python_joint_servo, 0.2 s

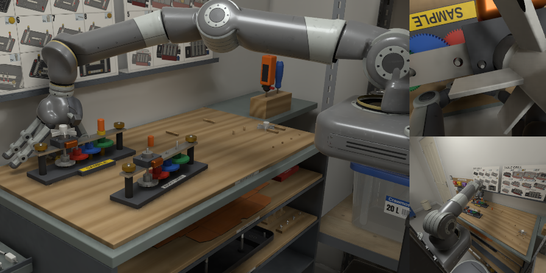R joints -13 79 33 34 -57 77 -62, 803 300 903, 11 5 -99, 31 95 8, 13, tips 0 -21 158, 30 122 160, 0 15 161, -30 120 161. Torso joints 835. Base. Camera -183 1071 1375, 53 -79 -32, -82 -57 4
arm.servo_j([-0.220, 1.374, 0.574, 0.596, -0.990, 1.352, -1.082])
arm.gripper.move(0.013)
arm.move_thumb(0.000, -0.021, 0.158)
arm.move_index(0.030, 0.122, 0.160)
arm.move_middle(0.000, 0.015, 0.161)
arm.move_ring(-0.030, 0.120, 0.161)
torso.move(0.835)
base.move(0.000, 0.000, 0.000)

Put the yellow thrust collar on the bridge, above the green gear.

arm.gripper.move(0.000)
arm.move_thumb(0.000, -0.018, 0.156)
arm.move_index(0.030, 0.118, 0.163)
arm.move_middle(0.000, 0.008, 0.156)
arm.move_ring(-0.030, 0.117, 0.163)
